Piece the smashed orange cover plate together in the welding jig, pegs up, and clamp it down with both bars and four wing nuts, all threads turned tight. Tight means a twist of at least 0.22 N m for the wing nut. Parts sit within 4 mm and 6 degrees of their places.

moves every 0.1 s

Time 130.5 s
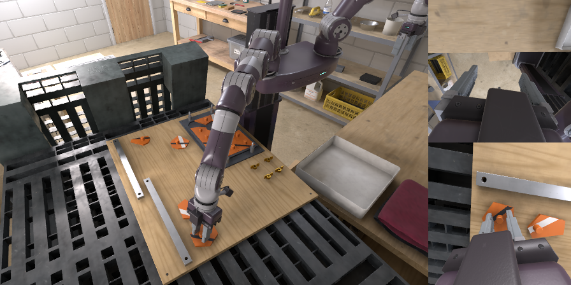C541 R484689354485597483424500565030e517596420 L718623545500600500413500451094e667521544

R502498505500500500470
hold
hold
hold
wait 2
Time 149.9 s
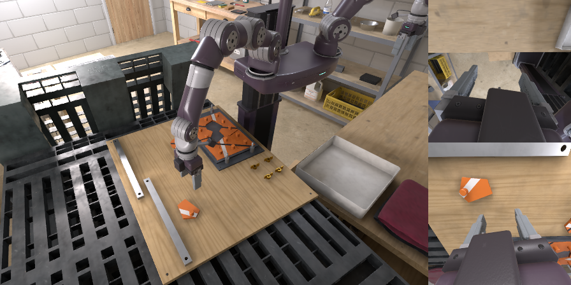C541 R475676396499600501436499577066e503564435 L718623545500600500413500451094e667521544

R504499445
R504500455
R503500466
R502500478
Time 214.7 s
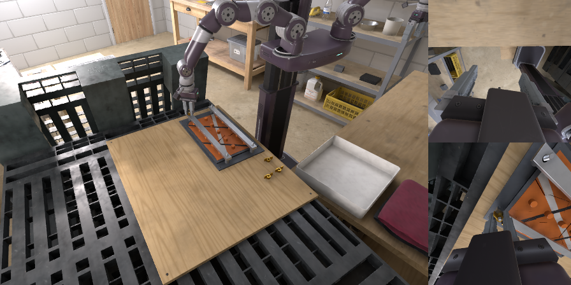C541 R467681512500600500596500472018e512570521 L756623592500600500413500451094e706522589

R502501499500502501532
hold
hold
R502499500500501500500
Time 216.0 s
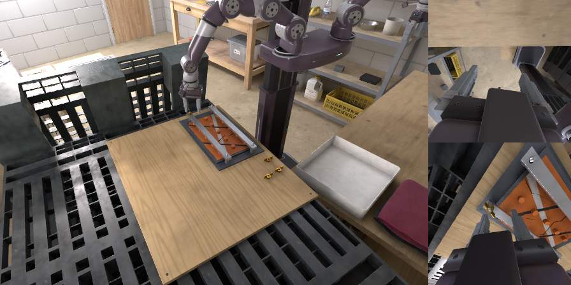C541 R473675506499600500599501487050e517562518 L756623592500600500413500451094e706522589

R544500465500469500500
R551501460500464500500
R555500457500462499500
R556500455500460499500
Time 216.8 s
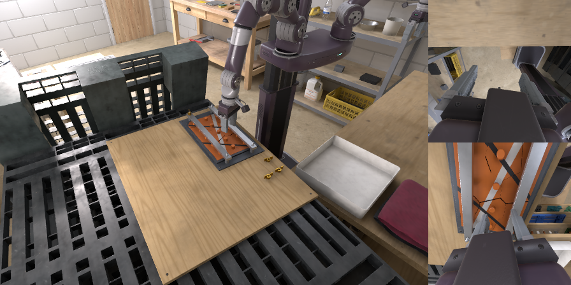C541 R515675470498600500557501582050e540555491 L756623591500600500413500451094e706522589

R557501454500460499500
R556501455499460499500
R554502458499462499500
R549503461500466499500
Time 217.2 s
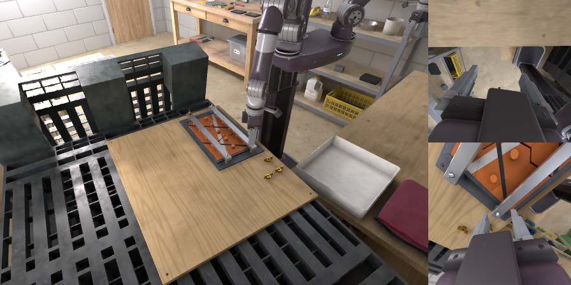C541 R537675451499600500503500600050e556556479 L756623591500600500413500451094e706522589

R541507468500472499500
R532510474499477499500
R522510483499485499500
R514508489500491499500
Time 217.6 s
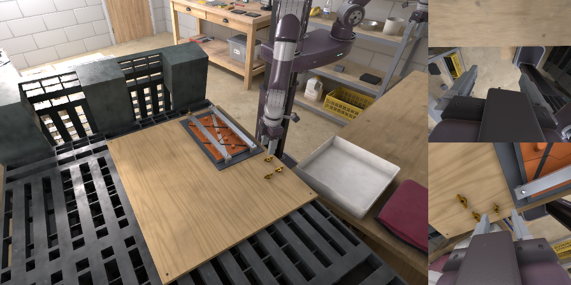C541 R550678440499600500470500595050e564561473 L756623591500600500413500451094e706522589

R507505494
R503503498499499500500
hold
hold
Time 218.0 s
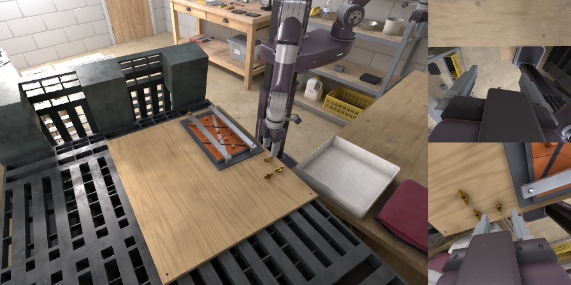C541 R552679439500600499467501594050e565562472 L756623592500600500413500451094e706522589

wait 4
R501501500
hold
hold
hold
R501511499501499500480
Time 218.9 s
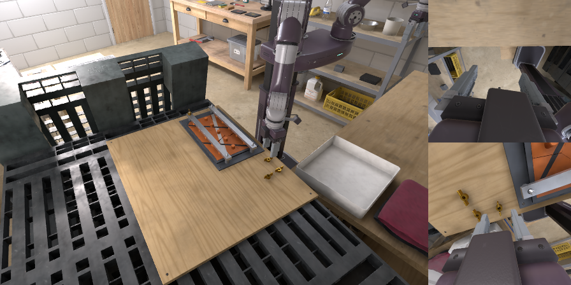C541 R551679439500600499467501594050e565563472 L756623592500600500413500451094e706522589

R501521499501498501500
R501524499500498501500
R501521499
R501517499
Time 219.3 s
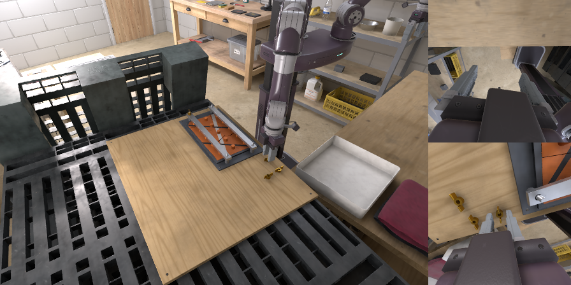C541 R551688439499600500465500593030e564570470 L756623591500600500413500451094e706522589

R502515500
R502509500
hold
hold
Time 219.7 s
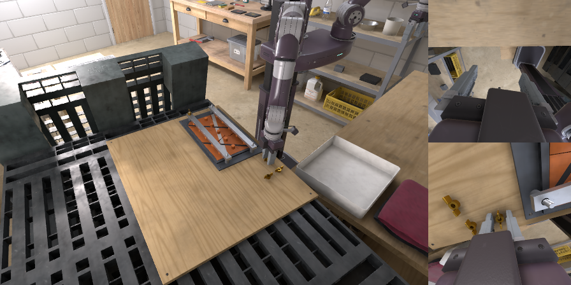C541 R551692438499600500465500594030e564573469 L756623592500600500413500451094e706522589

R502501500500500500470
hold
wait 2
R501500500
hold
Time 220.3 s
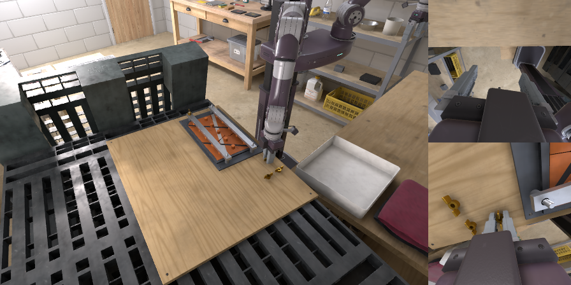C541 R551692439499600500465500593017e564574469 L756623592500600500413500451094e706522589

hold
hold
R499491503500501500500
R495480509500502500500
R489469517500504500500
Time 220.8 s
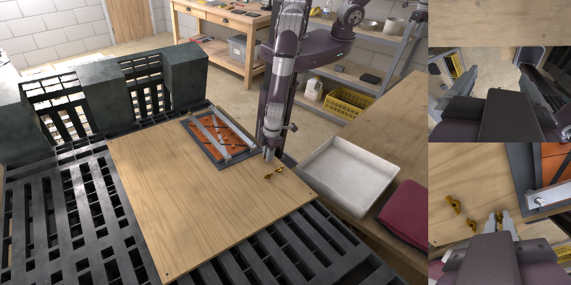C541 R550688440499600499466501594017e563569471 L756623591500600500413500451094e706522589

R484463526501506500500
R476466537501509500500
R470474546501511500500
R465486552501512500500
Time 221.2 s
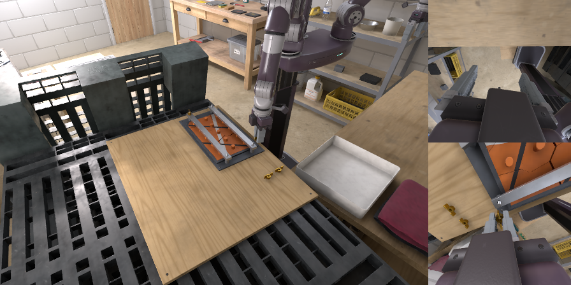C541 R540674455500600498477502597017e556554481 L756623592500600500413500451094e706522589

R463496557502513501500
R462500559502514501500
R462500559501514501500
R462500560501514500500
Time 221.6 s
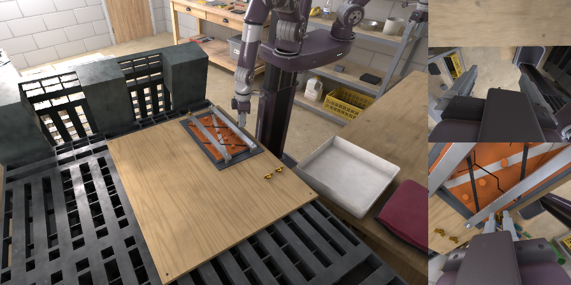C541 R524673480500600499497501600017e543550495 L756623592500600500413500451094e706522589

R461500559501514501500
R462501560502514501500
R462501559502514501500
R464501555501513501500
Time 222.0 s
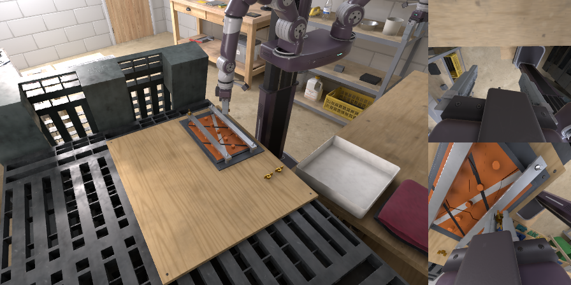C541 R508673505500600499517501599017e530550513 L756623592500600500413500451094e706522589

R468501550501512501500
R474504542501510500500
R479506533501508500500
R486507522501506501500
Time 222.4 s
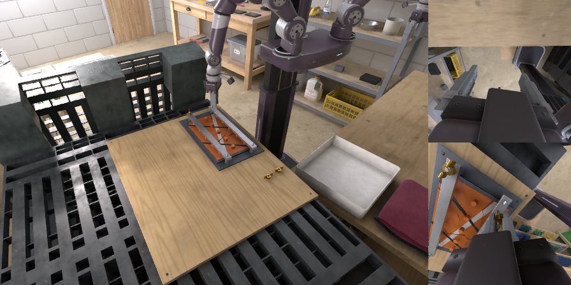C541 R497674522501600499530501595017e523552527 L756623592500600500413500451094e706522589

R492505514
R498503506
hold
hold
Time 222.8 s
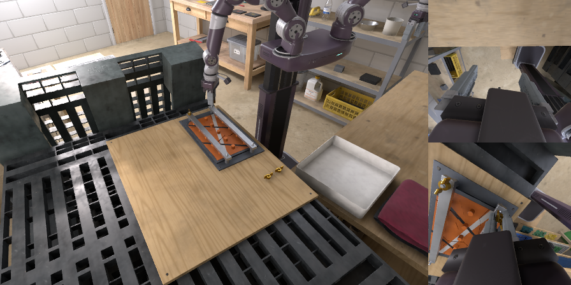C541 R494676527500600500534500594017e522554529 L756623592500600500413500451094e706522589

hold
hold
R502500500
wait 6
R502499499
hold
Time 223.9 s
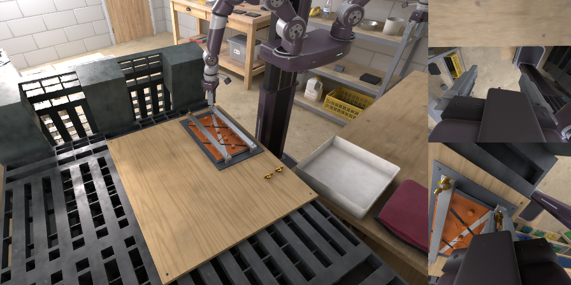C541 R494676527500600500534500594017e522554529 L756623592500600500413500451094e706522589

hold
hold
R502503500500501500500
R502505500500503500500
R502506500500509500500
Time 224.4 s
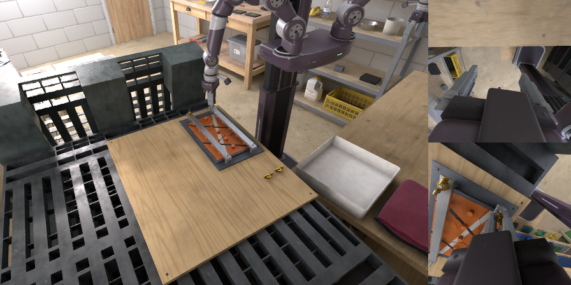C541 R494677527500600500535500594017e521554529 L756623592500600500413500451094e706522589

R502505500500517500500
R502504500501525500500
R502504500501529500500
R502505500500522501500
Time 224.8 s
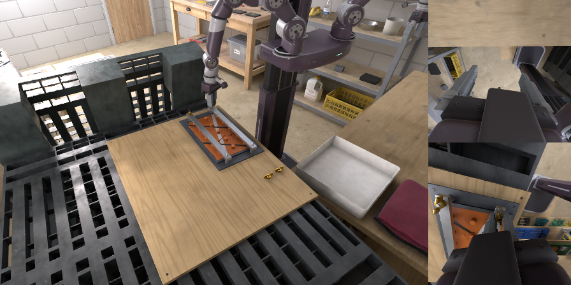C541 R494679527500600500564500577017e520556529 L756623592500600500413500451094e706522589

R502505500500514501500
R502503499500519500500e491506501 Le490495502
R502500499500530500500
R502500500500543500500
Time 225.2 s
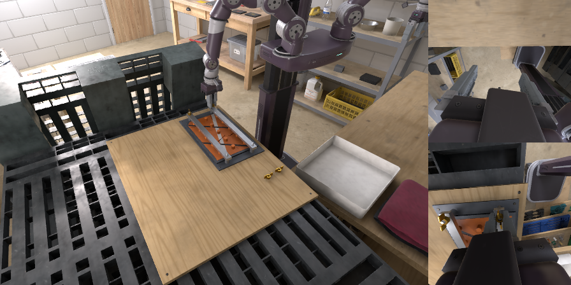C541 R494680527500600500585500553017e519557529 L756623592500600500413500451094e706522589

R502500500500551500500
R502499500500551500500
R502499500500544500500
R502499500500527500500
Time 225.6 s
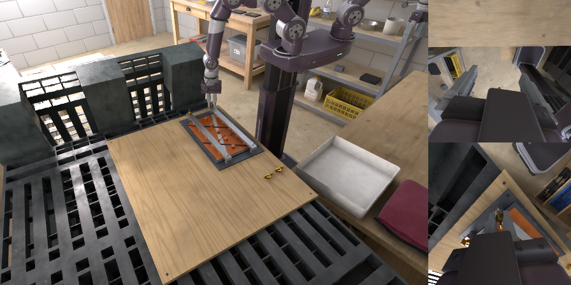C541 R494680527500600500599500486017e519557529 L756623591500600500413500451094e706522589

hold
hold
hold
R502499500500500500533
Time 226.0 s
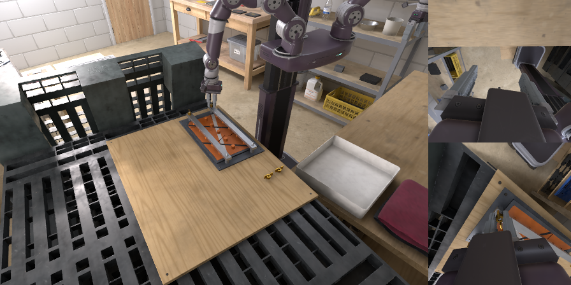C541 R494680527500600500597500477017e519557529 L756623591500600500413500451094e706522589

hold
hold
hold
R501497497
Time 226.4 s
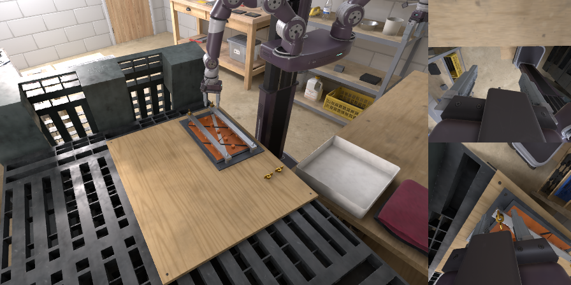C541 R494680527500600500597500477050e519557529 L756623592500600500413500451094e706522589

R500492494501498500500
R496491490500495500500
R490495486500492500500
R485499485500490500500
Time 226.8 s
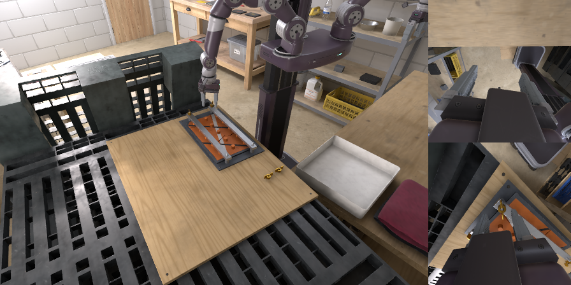C541 R491677523500600500599500485050e520555527 L756623592500600500413500451094e706522589

R482501487500488500500
R482501495500487501500
R484500505500486501500
R488499514500486501500
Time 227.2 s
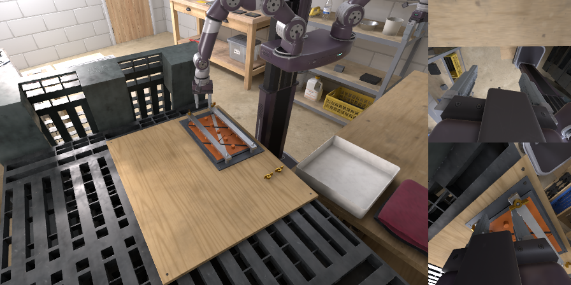C541 R483678522500600500600500505051e518558526 L756623591500600500413500451094e706522589

R493500521500487500500
R499500522500487501500
R507500520500486501500
R514499513500486500500
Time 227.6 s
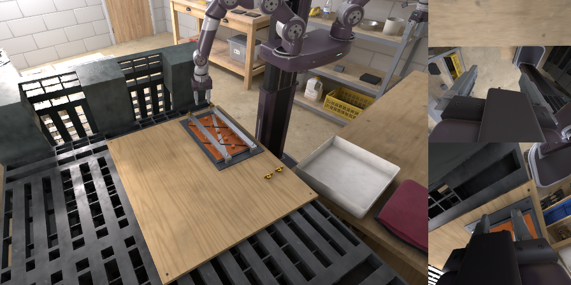C541 R483678531499600500597501525050e517558532 L756623592500600500413500451094e706522589

R520500505500487500500 L503502499
R522500494501487500500
R524500484501486500500
R521500477500486499500
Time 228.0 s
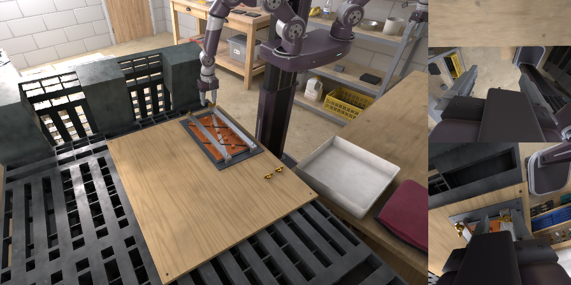C541 R491677527499600500590501543050e519555530 L756623592500600500413500451094e706522589

R516501473500487499500
R508500472500487500500
R500500476500486500500
R491500484500486500500
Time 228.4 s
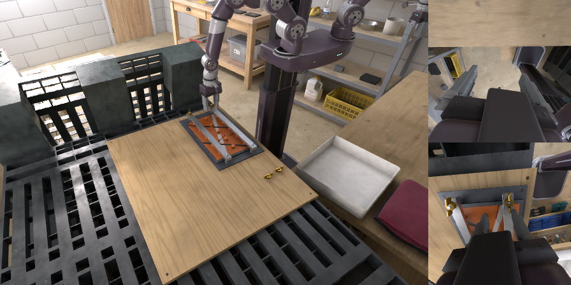C541 R493678517500600501580500561051e521555523 L756623591500600500413500451094e706522589

R485500493500487500500
R481500501499487501500
R481500510499487501500
R486500516500486500500
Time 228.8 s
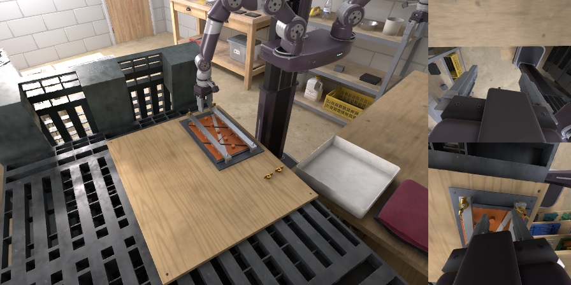C541 R486678518500600500568500573050e519558524 L756623591500600500413500451094e706522589

R491500519500486500500
R502500517500487501500
R512500514500487501500
R521499508501487500500
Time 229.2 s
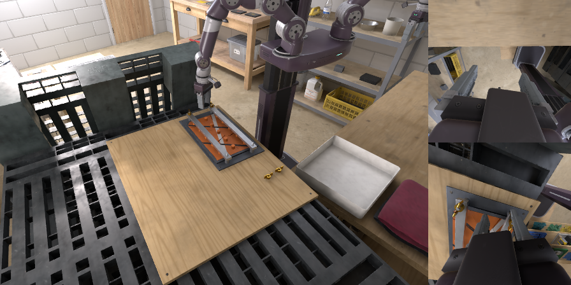C541 R486678526499600500550501586049e518557529 L756623591500600500413500451094e706522589

R528499502501486500500
R531500494500486500500
R531501488500487499500
R524500483501487499500
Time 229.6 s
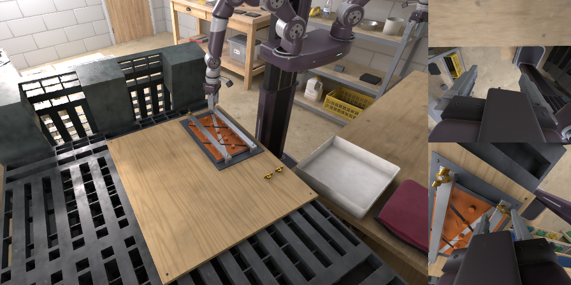C541 R497678522500600500532500595050e521554526 L756623592500600500413500451094e706522589

R515500480501487500500
R504500481500487500500
R494500484500486500500
R485500488500486500500
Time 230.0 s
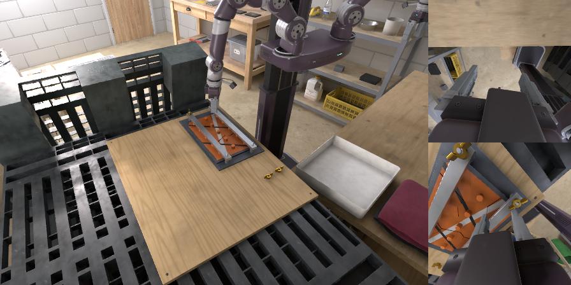C541 R497678515500600501512499599051e523555521 L756623592500600500413500451094e706522589

R479500494499486500500
R478500501499487500500
R480500508499487501500
R490500514500486501500
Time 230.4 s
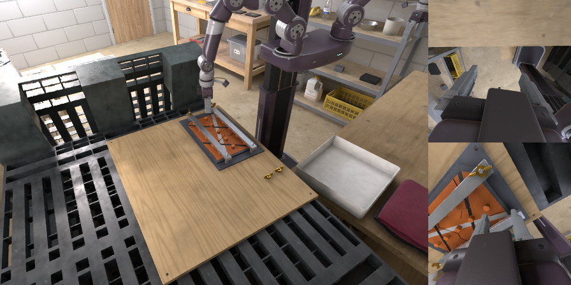C541 R489678517500600500493500600050e520557522 L756623591500600500413500451094e706522589

R500499517500486501500
R511499518500487501500
R520500517501487500500
R527500514501486500500
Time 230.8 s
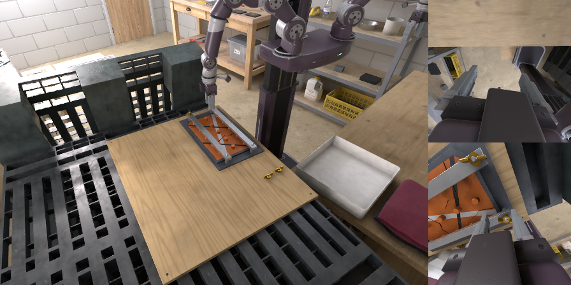C541 R493678524499600500473500596050e520555527 L756623592500600500413500451094e706522589

R532500509501487500500
R531500502501487499500
R525500493500486500500
R516500487500487500500
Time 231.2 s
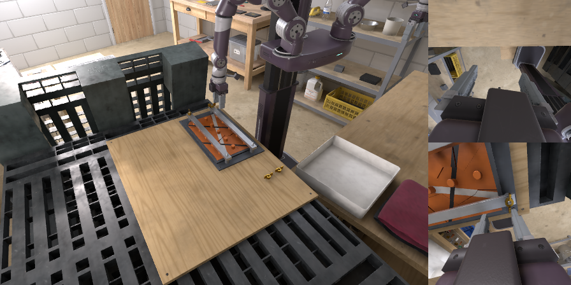C541 R504678524499600499454500589051e523553526 L756623592500600500413500451094e706522589

R506500483501487499500
R496500481501486499500
R488500481500486500500
R483500486499487501500
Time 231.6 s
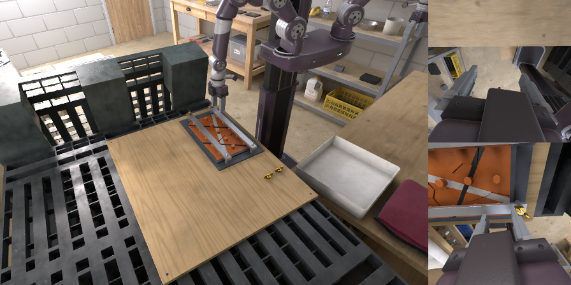C541 R501678517500600500437500578050e523554521 L756623592500600500413500451094e706522589

R480500492499487501500
R483500502500487500500
R488499512500486500500
R494500519500487501500
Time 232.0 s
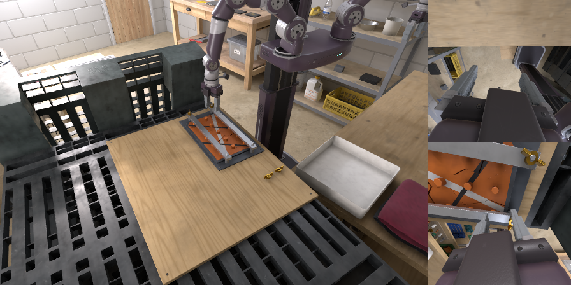C541 R495678519501600500423500564049e521555523 L756623591500600500413500451094e706522589

R498500523500488501500
R501500521500491501500
R502500516500494501500
R503501509501486500500
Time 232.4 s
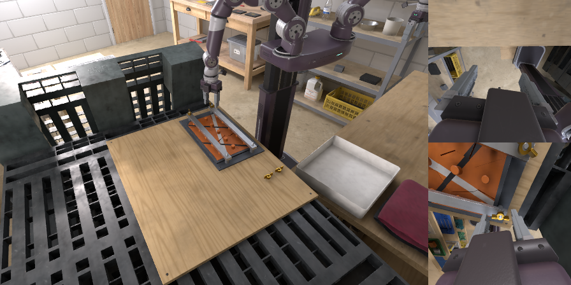C541 R494678527500600499415500553050e520555529 L756623592500600500413500451094e706522589

R503503503501469500500
R503505500501456500500
R503506499500451500500
R502505499500457500500
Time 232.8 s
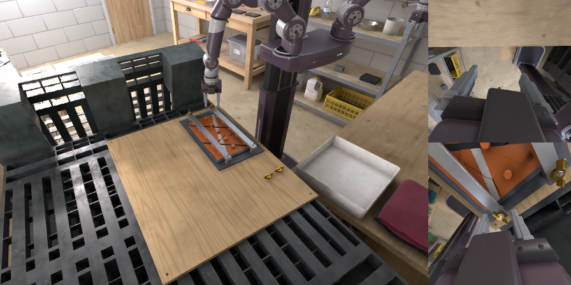C541 R495680527500600500400500493050e520556529 L756623591500600500413500451094e706522589

R501504500500470501500
R501502500500483501500
hold
hold
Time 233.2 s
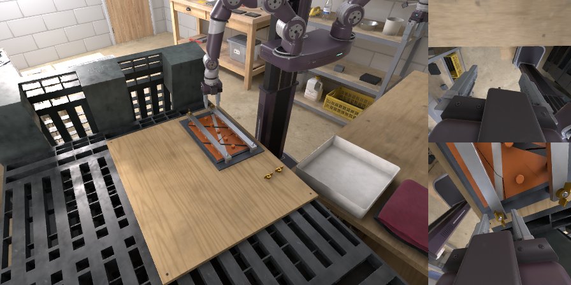C541 R494681527500600500404500472050e519557529 L756623592500600500413500451094e706522589

hold
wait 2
R502500499500500500482
R501501499500500500460
R501501499500500500460
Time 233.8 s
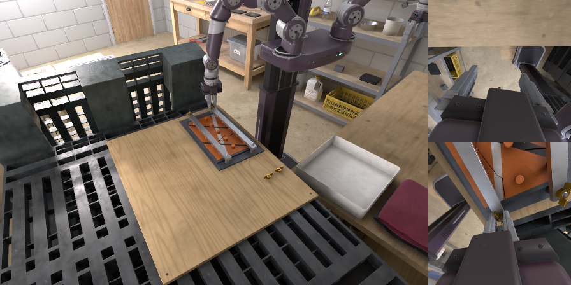C541 R494681527500600500404500472017e519557529 L756623592500600500413500451094e706522589

R502500500500500500483
hold
R502500500500503500500
R502500500500522500500
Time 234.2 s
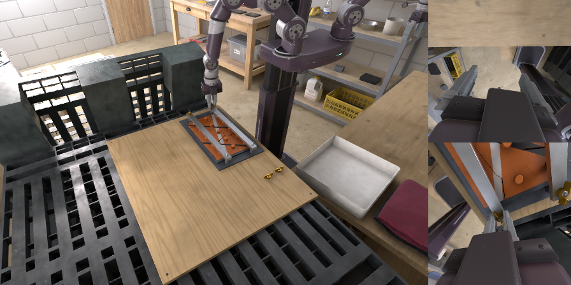C541 R494681527500600500403500477017e519557529 L756623592500600500413500451094e706522589

R502500500501543500500
R502500500501553500500
R502500499500554500500
R502500499500555500500
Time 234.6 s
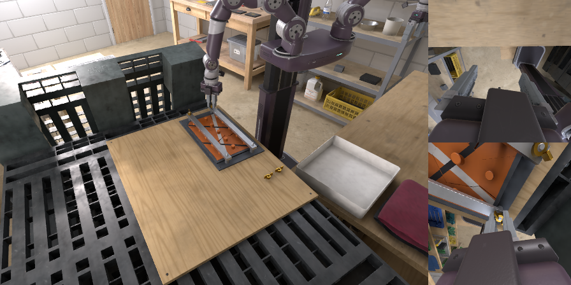C541 R494681527500600500414500550017e519558529 L756623592500600500413500451094e706522589

R502500500500555500500
R502500500500555500500
R502500500500555500500
R502500500500555500500
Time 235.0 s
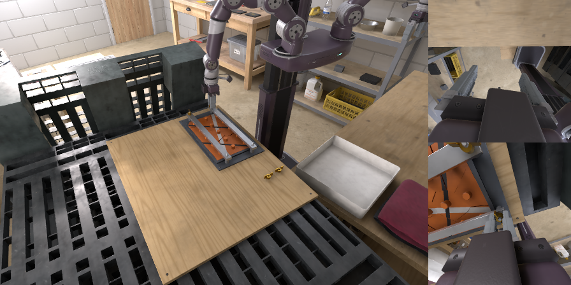C541 R494681527500600500467500594017e519558529 L756623591500600500413500451094e706522589

R502501500500554500500
R502501500500555500500
R502501500500555500500
R502501500500555500500
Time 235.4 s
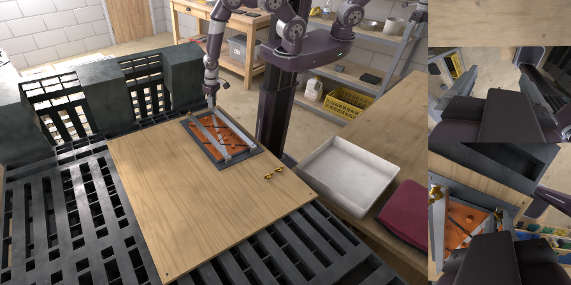C541 R494681527500600500554500584017e519558529 L756623591500600500413500451094e706522589

R502501500500555500500
R502501500500554500500
R502501500501554500500
R502501500501555500500
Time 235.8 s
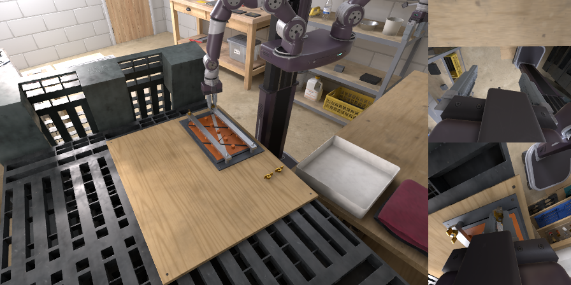C541 R494681527500600500598500521017e519558529 L756623592500600500413500451094e706522589

R502501500500553500500
R502501499500544500500
R502501499500533500500
R502500499500519500500
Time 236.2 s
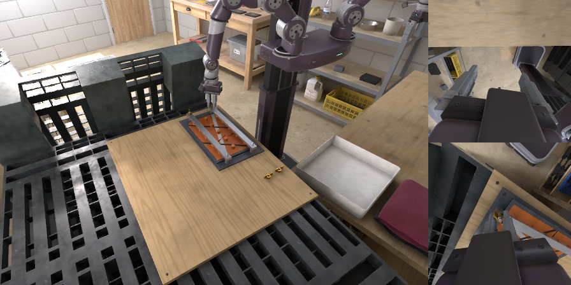C541 R494681527500600500595500469018e519558529 L756623592500600500413500451094e706522589

hold
hold
hold
R502500500500503500532
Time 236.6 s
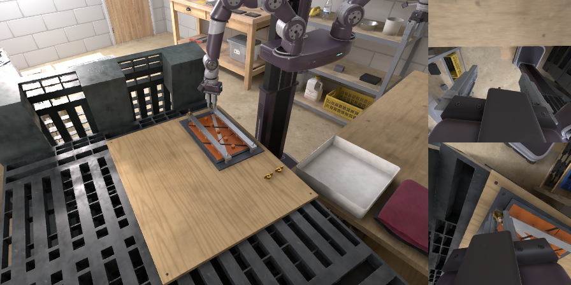C541 R494681527500600500593500464020e519558529 L756623592500600500413500451094e706522589

hold
hold
hold
hold
hold
